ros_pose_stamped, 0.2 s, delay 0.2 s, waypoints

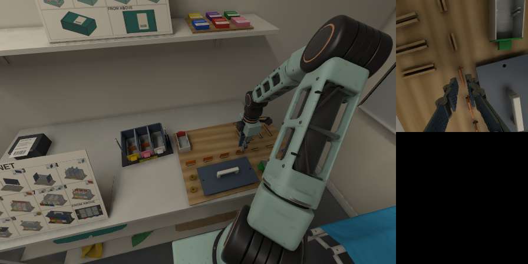R 465 -205 74, 0 0 -100, -100 -5 0, 20. Base. Head -12 47. Camera -2 118 740, 66 -14 -73, -21 -98 0
pose: {position: {x: 0.4652, y: -0.2054, z: 0.0737}, orientation: {x: 0.725, y: -0.688, z: 0.000, w: 0.000}}
gripper: {position: 0.0200}
base: {forward: 0.0000, left: 0.0000, turn_left: 0.000}
head: {pan: -0.211, tilt: 0.824}

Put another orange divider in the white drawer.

pose: {position: {x: 0.4650, y: -0.2062, z: 0.0607}, orientation: {x: 0.725, y: -0.688, z: 0.000, w: 0.000}}
base: {forward: 0.0000, left: 0.0002, turn_left: 0.000}
head: {pan: -0.224, tilt: 0.824}
